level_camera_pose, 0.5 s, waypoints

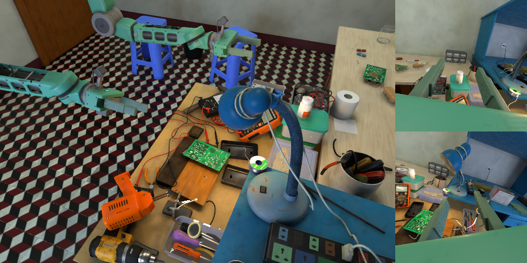R -157 485 578, 93 6 -36, -28 -51 -81, 55. L 205 467 898, 87 -7 -48, -47 12 -88, 68. Base. Camera 831, 0 70 71, 100 0 0
R461621395593506464472449419055 L551617475587493452453512412068 B500500500

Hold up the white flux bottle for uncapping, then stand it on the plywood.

R465619411600502494496449414055 L578640461564548440430503429068
